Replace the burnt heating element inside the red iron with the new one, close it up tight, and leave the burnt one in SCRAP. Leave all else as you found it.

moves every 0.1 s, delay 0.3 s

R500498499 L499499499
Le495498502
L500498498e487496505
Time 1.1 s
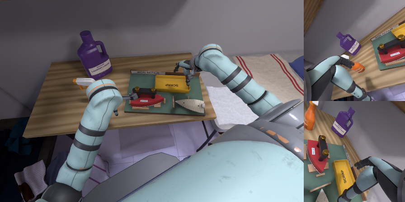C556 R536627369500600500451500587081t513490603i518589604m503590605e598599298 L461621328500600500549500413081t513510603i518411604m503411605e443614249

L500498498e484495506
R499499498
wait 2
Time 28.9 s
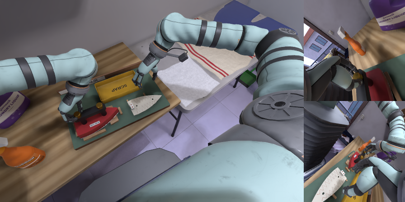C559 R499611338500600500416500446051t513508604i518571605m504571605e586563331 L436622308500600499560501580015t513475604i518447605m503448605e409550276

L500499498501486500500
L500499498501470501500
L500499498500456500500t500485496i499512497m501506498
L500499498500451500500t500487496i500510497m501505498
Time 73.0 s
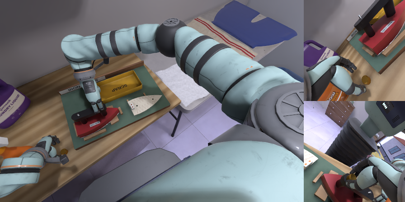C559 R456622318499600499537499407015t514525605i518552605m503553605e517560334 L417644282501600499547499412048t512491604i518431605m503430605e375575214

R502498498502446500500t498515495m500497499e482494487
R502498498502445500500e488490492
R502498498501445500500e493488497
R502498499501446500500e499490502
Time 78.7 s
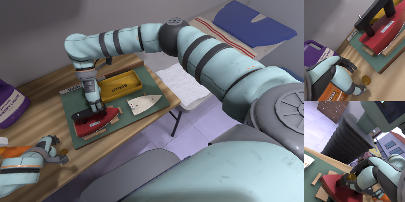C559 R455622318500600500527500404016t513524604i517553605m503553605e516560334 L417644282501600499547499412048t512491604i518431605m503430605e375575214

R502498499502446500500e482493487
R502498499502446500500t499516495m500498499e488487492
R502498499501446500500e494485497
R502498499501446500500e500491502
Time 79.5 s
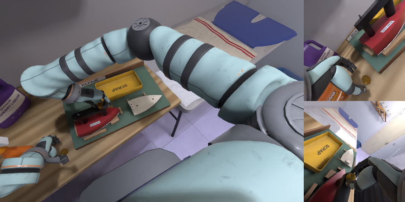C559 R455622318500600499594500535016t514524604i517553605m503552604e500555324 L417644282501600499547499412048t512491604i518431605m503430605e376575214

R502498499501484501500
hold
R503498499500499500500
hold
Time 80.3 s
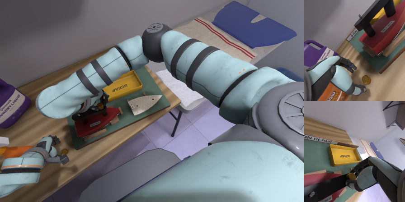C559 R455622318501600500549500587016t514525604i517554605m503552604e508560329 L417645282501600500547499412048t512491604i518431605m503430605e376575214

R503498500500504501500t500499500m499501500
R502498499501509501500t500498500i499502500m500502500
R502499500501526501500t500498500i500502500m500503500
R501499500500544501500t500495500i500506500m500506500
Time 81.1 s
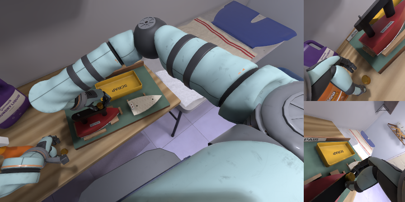C559 R455622318500600500579500561024t514520605i518558606m503556605e501554326 L416644283501600500547499412048t512491604i518431605m503430605e375575215

R502498500500553500500
R502498499500554500500e516513512
R502499499500554500500e528524519
R502499500500553500500e535524520
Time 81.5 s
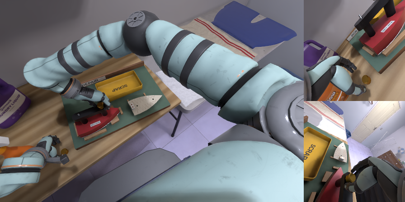C559 R456622318500600500598500482031t513517605i517561606m503560605e499550324 L417645283501600500547499412048t512491604i518431605m503430605e376575215

R502499500500553501500e540520521
R502499500500554501500
R502499500500554501500
R502498499500553501500
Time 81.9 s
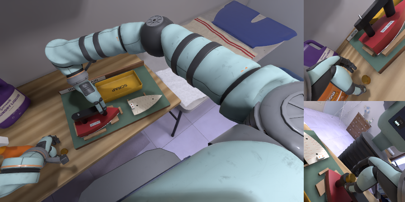C559 R455621318501600501553500415031t513517605i517561606m503560605e509557331 L417644282501600499547499412048t512491604i518431605m503430605e375575214

R502499499500553501500
R502499499500551501500
R501499499500546501500e528485507
R501498499500538501500
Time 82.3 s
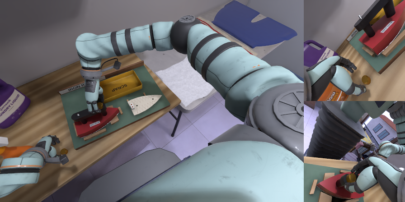C559 R455621318501600501473501404031t513517605i517561606m503560605e529561339 L417644282501600500547499412048t512491604i518431605m503430605e375574214

R501498498500527501500
R501498498500517501500
R501498499500508501500
hold
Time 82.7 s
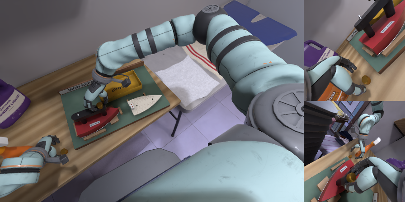C559 R455621318501600500417501444031t513517605i518561606m503560605e541555342 L416644282501600500547499412048t512491604i518431605m503430605e375575214

R501499499500500500500
hold
Rt500504500i500496500m501497500
Rt500506500i500494500m501494500
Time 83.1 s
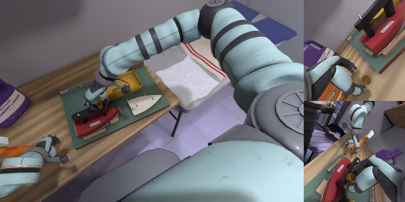C559 R455621318500600500410500457031t513517605i518561606m503560605e543552343 L417644282501600500547499412048t512491604i518431605m503430605e375575214

R501499499t500506500i500494500
R501499499500498500500t500506500i500494500m500494500
R501499499500494500500t500505500i500498500m500499500
R502499500501484500500t500501499i500497499m500499499
R502499500501472500500t500506498i500494498m500497498
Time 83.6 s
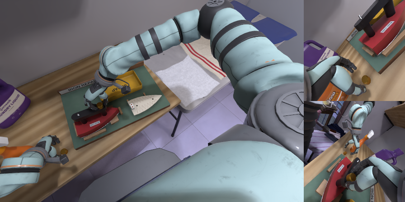C559 R455621318500600500410500457021t513522605i518556606m504556606e543552343 L417644282501600500547499412048t512491604i518431605m503430605e375575214

R501499499500462499500t501511496i500489497m500494498
R501499499499455499500t501514496i499488497m500493498
R501499499499449500500m500494498
R501498499500447501500t501514496i499490497
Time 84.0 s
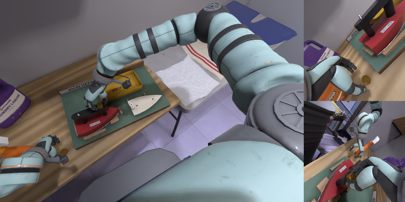C559 R455621318500600501423501436018t513524604i518555606m504555605e541556342 L417644282501600500547499412048t512491604i518431605m503430605e375575214

R501498499501446500500e453498484
R501499499501446500500
R501499499501446500500
R501498498501446500500
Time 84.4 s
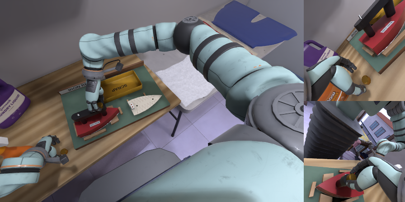C559 R455621318500600499486499401016t513525604i517553606m503553605e526562338 L417644282501600499547499412048t512491604i518431605m503430605e375575214

R501498498502446499500
R502498498502446499500
R502498498501445500500e482493487
R501498499501446500500t499515495m501497499e487487492
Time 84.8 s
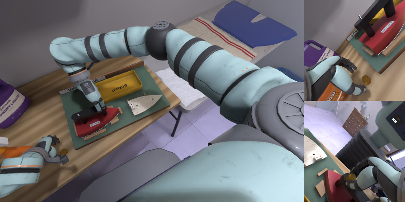C559 R456621318499600499563500423016t514524604i518553606m503552605e508560329 L417644282501600499547499412048t512491604i518431605m503430605e375575214

R502498499501446500500e493486497
R502498499501446500500e500491502
R502498499501446500500e507497506
R503499498501448500500
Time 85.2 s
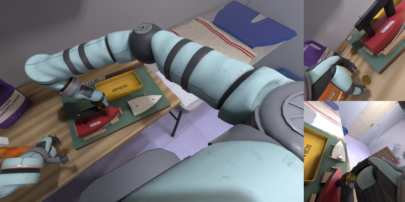C559 R455622318500600499600500494016t515524604i518553606m503552605e500557324 L417644282501600499547499412048t512491604i518431605m503430605e376575214

R503498498501457501500t497515495
R502498499500469501500
R502499499500484501500
R503499499501495501500
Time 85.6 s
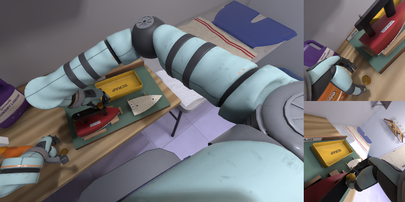C559 R456621318501600500573499569016t515525604i518554606m504553605e503556327 L417644282501600500547499412048t512491604i518431605m503430605e376575214

hold
hold
R503498499500501501500t498511497i500492498m500497499
R503498499500502501500t499504499i500497499m500499499
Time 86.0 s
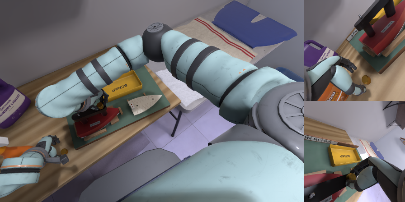C559 R455621318501600500550500587016t514525604i518554606m504553605e508560329 L417644282501600500547499412048t512491604i518431605m503430605e376575214

R503499499500503501500t500499500i500501500m500501500
R502499499500508501500t500499500i499501500
R502499499501527501500t499498500i499502500m500502500
R502499499501545500500t499498500i500502500m500503500
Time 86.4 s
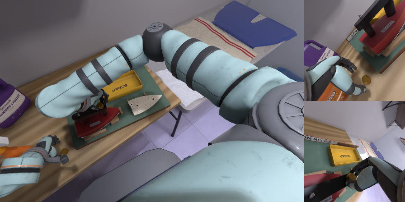C559 R456621318501600500550500586017t514524604i518554606m504553605e508560329 L417644282501600500547499412048t512491604i518431605m503430605e376575214

R501498500500553500500t500495500i500506500m500507500
R501497500500554501500t500494500 L501499500
R502498501500554501500t499495500i500503499
R502498500500554500500t499499500m500501500
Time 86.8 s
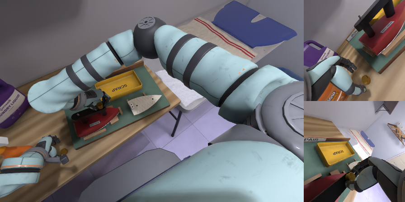C559 R455622318501600500579499561022t514522604i518557606m504555605e501554326 L417644282501600500547499412048t512491604i518431605m503430605e375575214

R502498500500554500500
R502498499500554501500e517512513
R502499499500553501500e528524519
R502499500500553500500e534525520
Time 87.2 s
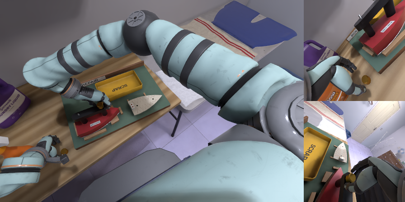C559 R456621318500600500598500482032t513517604i518561605m504561605e498550323 L417644282501600500547499412048t512491604i518431605m503430605e376575214

R502499500499553500500e539521520
R502499500500554501500
R502499500500554501500
R502499499500554501500
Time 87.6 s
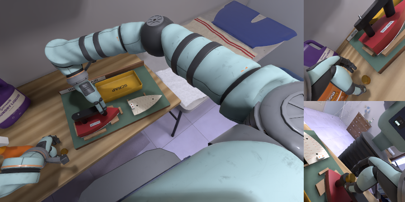C559 R455621318500600501554500416031t513517605i518561605m504561605e509557331 L417644282501600500547499412048t512491604i518431605m503430605e375575214

R502499499500553501500
R502499499500551501500e539490510
R502499499500546501500
R501498499500538501500
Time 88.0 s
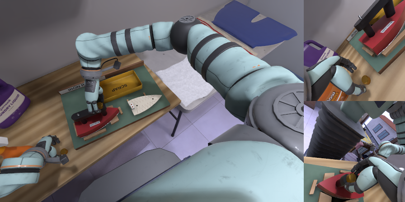C559 R455621318501600501464501407031t513518605i518561605m504561605e534561340 L417644282501600500547499412048t512491604i518431605m503430605e375575214

R501498498500527501500
R501498498500517501500
R501498499500508501500
hold
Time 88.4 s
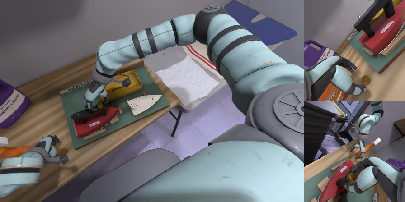C559 R455621318501600500418501443031t513518605i518561605m504561605e541555342 L417644282501600500547499412048t512491604i518431605m503430605e375575214

R501499499500500500500
hold
Rt500503500i500498500m500497500
Rt500509500i500493500m500492500
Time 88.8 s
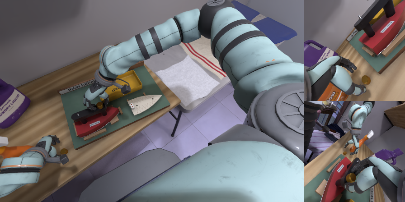C559 R455621318500600500409500458031t513518605i518561605m504561605e543552342 L417644282501600500547499412048t512491604i518431605m503430605e375575214

R502499499t500504500i500496500m500497500
R502499499500498500500t500506499i500497500m500499500
R501499499500494500500t500510498i500495499m500497499
R501499500501484499500t501514496i499492498m500495498
R501499500501472499500t501510497i499494498
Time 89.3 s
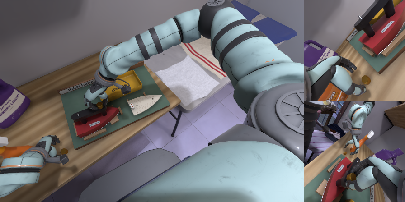C559 R456621318500600500410500457021t513523605i518556605m504556605e543552343 L417644282501600500547499412048t512491604i518431605m503430605e375575214

R500499499500462500500t500511497i499492498m500495499
R500498499499454500500t500512496i500491497m500494498
R501498499499449500500i500492498
R500498499500447500500
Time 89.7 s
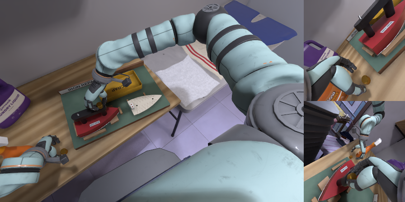C559 R456621318501600501428501431016t514527604i517555605m503555605e541555342 L417644282501600500547499412048t512491604i518431605m503430605e375575214

R500498498501446500500e452498484
R501498498501446500500
R501498498501446500500
R501498497501446499500i500494498m500497499
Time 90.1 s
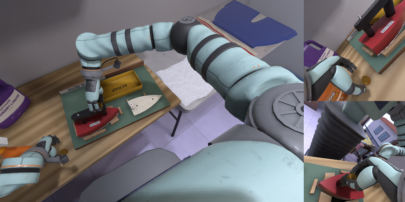C559 R456621318500600500496500400016t513526604i518554605m503554605e526561337 L417644282501600499547499412048t512491604i518431605m503430605e375575214

R501498498501445499500
R501498498501446500500
R502498498501446500500e482494487
R502498498502446500500e488487492
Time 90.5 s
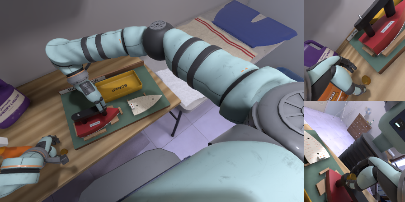C559 R456621318500600499571500430016t514525604i518553604m503554605e509560329 L417644282501600499547499412048t512491604i518431605m503430605e376575214

R502499498502446500500e492485496
R502499499501446500500t498514495e499491501
R503498499501445500500e507498506
R503499499501447500500
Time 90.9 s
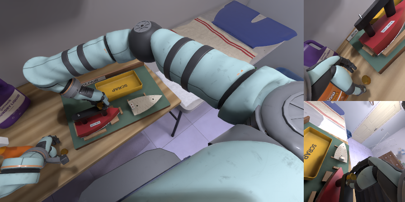C559 R456621318500600500600500504016t514525604i518553605m503554605e501557324 L417644282501600500547499412048t512491604i518431605m503430605e376575214

R503499500501458500500
R503498500500470500500
R503499500501483501500
hold
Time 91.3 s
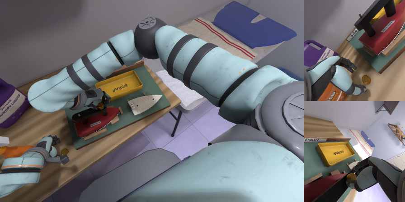C559 R456621318501600500562500578016t514526604i518554605m503554605e505558328 L417645283501600500547499412048t512491604i518431605m503430605e376575215

hold
R503498500500501500500t498510497i499495499m501498499
R503498500500502500500t499503499i500498500m500499500
R503499500500504501500t500499500i500501500m500501500
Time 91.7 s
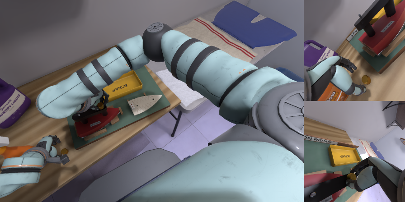C559 R456621318500600500549500587016t514526604i518554604m503554605e508560329 L417644282501600500547499412048t512491604i518431605m503430605e376575214

R503499500501508501500t500499500i500501500
R503499500501526501500t500499500i500502500m500502500
R502498499500545501500t499498500i500502500m500503500
R501498499500553500500t499498500i500503500m500504500
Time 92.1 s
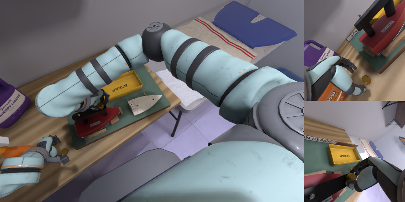C559 R456622318501600500553500585019t515524604i518555605m503554605e507560329 L417644282501600500547499412048t512491604i518431605m503430605e376575214

R501498500501554500500t499498500i500502500
R501498501501554500500
R501498501500554501500
R502498500500554501500t500499500i500501500m500501500
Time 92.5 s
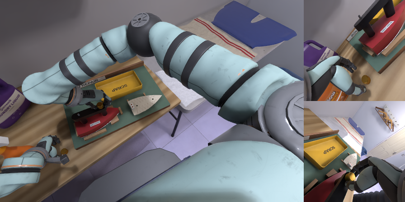C559 R456622318500600500594500534025t514521604i518558605m503558605e500552325 L417644283501600500547499412048t512491604i518431605m503430605e376575215

R502499499500554501500i500502500e517513513
R502499499499553501500t499498500m500501500e528524519
R503499500499553500500m500501500e535524520
R502499500500553500500i499501500e539521520
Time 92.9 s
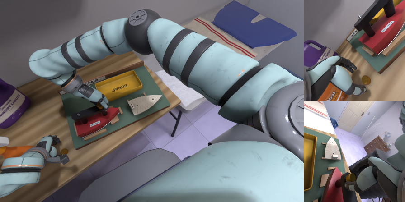C559 R455621318500600501588500453027t514520604i518559605m503559605e499550324 L417644283501600500547499412048t512491604i518431605m503430605e376575214

R502499500500554500500
R502499500500554501500
R502498499500553501500
R502499499500553501500
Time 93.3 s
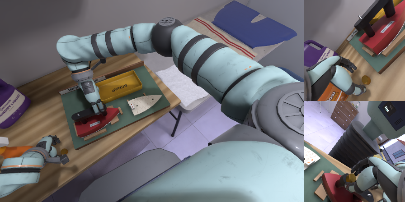C559 R455621318501600500525500403030t513518604i518560605m503560605e514559333 L417644282501600499547499412048t512491604i518431605m503430605e375575214

R502499499500551501500
R502498499500546501500e529484507
R501498499500538501500
R501498498500527501500
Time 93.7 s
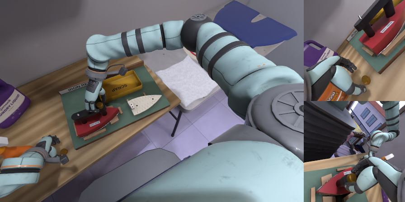C559 R455621318501600500446501416030t513518604i517560605m503561605e534561340 L417644282501600500547499412048t512491604i518431605m503430605e375575214

R501499498500517501500
R501499499500508501500
R501498499
hold
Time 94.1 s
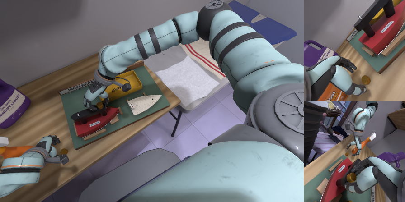C559 R455621318500600500411500453030t513518604i517560605m503561605e542553342 L417644282501600500547499412048t512491604i518431605m503430605e375575214

hold
R500499499t500502500i500498500m500498500
Rt500508500i500493500m500492500
R500498499500498500500t500502500i500498500m500499500
R501498499501495500500t500506499i500497500m500499500
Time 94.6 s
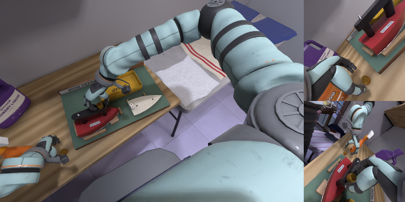C559 R455621318500600500410500457030t513518604i517560605m503560605e543552342 L417644282501600500547499412048t512491604i518431605m503430605e375575214

R501499500501484499500t500503500i500497500m500497500
R501499500500472499500i500496500
R501499499499462500500t500497500i500501500m500495500
R501499499500454500500t500502500i500498500m500500499
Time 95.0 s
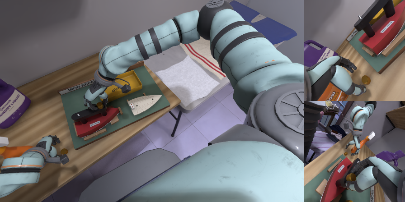C559 R455621318500600501413500451021t513523604i517556605m503557605e543553342 L417644282501600500547499412048t512491604i518431605m503430605e375575214

R501499499500449500500t500508498i500494498m500499499
R501498499500447500500t501514496i500490497m500497498
R501498499500446500500t501514496m501495499
R501498499501446500500i500491498e452495481
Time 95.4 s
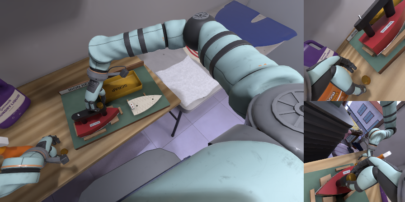C559 R455621318500600500457500410019t513523604i517556605m503554605e535560340 L417644282501600499547499412048t512491604i518431605m503430605e375575214

R501498498501446500500
R501498498501446499500t502514496
R502498499502446499500
R502498499502447500500
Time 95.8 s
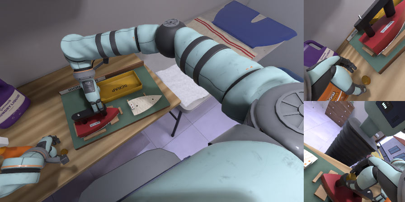C559 R455621318499600499537500407016t512525604i518554605m504553605e516561334 L417644282501600499547499412048t512491604i518431605m503430605e375575214

R502499499501446500500e482494488
R502498499501446500500e487488492
R502498499502446500500e493486497
R502498499501446500500e500490501
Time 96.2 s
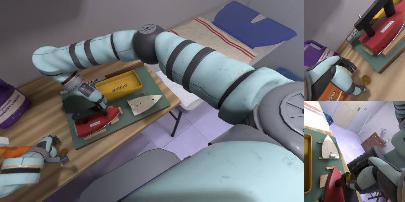C559 R455621318500600499593500463016t513524604i518554605m504552605e503559326 L417644282501600500547499412048t512491604i518431605m503430605e376575214

R502499500501447500500e506497506
R502498500501449500500
R502497499501461500500
R502496499501475501500
